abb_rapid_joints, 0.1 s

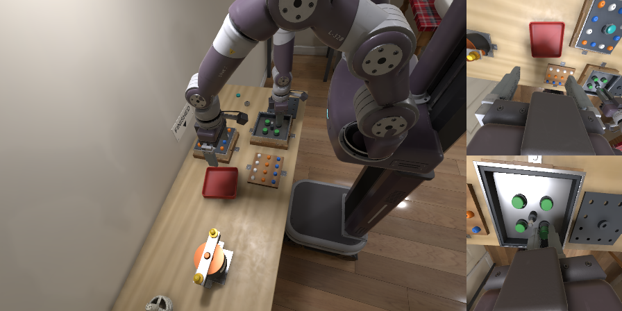R joints -21 28 50 102 4 0 3, 317 -90 67, 0 0 -100, 25 -97 0, 19. L joints 7 24 21 96 0 39 -7, 457 238 244, 0 0 -100, 0 -100 0, 94. Torso joints 800. Base. Camera 226 624 800, 26 -54 -80, -95 -27 -12
T_ROB_R: MoveAbsJ [-21.2,28.4,49.8,101.9,3.6,-0.5,3.1], vmax, fine, tool0;
T_ROB_R: g_MoveTo 18.5;
T_ROB_L: MoveAbsJ [7.0,23.8,21.1,96.0,0.0,39.1,-7.0], vmax, fine, tool0;
T_ROB_L: g_MoveTo 94.0;
Set_torso [800.4];
Set_base [0.0,0.0,0.0];

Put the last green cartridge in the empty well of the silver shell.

T_ROB_R: MoveAbsJ [-21.2,28.5,50.0,101.5,3.5,-0.3,3.2], vmax, fine, tool0;
T_ROB_R: g_MoveTo 0.2;
Set_base [-0.2,0.1,0.0];
